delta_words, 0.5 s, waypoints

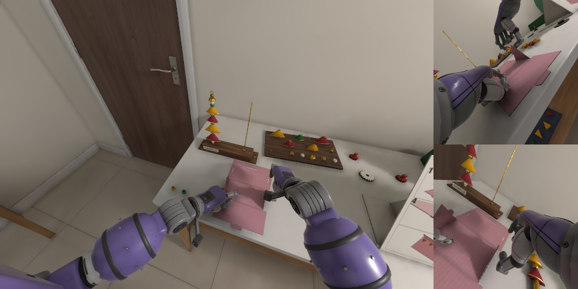R 193 512 319, -9 98 19, 18 -17 97, 32, tips 16 15 108, 16 79 108, 6 43 74, -10 40 66. L 23 580 280, 28 93 24, -70 37 -62, 0, tips 33 -78 94, 28 -109 121, 5 -40 64, -10 -38 59. Base. Camera 565, 0 69 72, 100 0 0

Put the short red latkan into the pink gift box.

R right 15 up 31 near 6 ccw 2 open 1t500500500i500500500m500500500r500500500 L left 2 down 6 near 1 tipnear 1 tipleft 1t500501500i499513504m500500500r500500500 B500500500
